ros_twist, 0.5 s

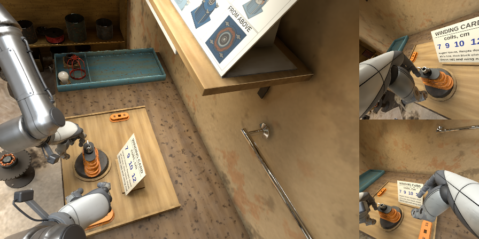R 472 -94 1060, 20 62 -76, 95 -31 -1, 19, tips 15 26 134, 16 76 135, 6 47 80, -11 43 71. L 503 99 960, 0 0 -100, -93 -36 0, 25, tips 14 -22 134, 16 -80 135, 7 -48 80, -11 -43 72. Camera 409 -359 1674, 51 39 -76, 75 -64 18

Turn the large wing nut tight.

right_twist: {linear: {x: 0.000, y: 0.001, z: 0.000}, angular: {x: 0.00, y: 0.00, z: 0.00}}
right_gripper: {position: 0.019}
right_thumb: {thumb_x: 0.000, thumb_y: 0.000, thumb_z: 0.000}
right_index: {index_x: 0.000, index_y: 0.000, index_z: 0.000}
right_middle: {middle_x: 0.000, middle_y: 0.000, middle_z: 0.000}
right_ring: {ring_x: 0.000, ring_y: 0.000, ring_z: 0.000}
left_twist: {linear: {x: 0.086, y: -0.030, z: -0.004}, angular: {x: 0.00, y: 0.01, z: 0.40}}
left_gripper: {position: 0.025}
left_thumb: {thumb_x: 0.000, thumb_y: 0.000, thumb_z: 0.000}
left_index: {index_x: 0.000, index_y: 0.000, index_z: 0.000}
left_middle: {middle_x: 0.000, middle_y: 0.000, middle_z: 0.000}
left_ring: {ring_x: 0.000, ring_y: 0.000, ring_z: 0.000}
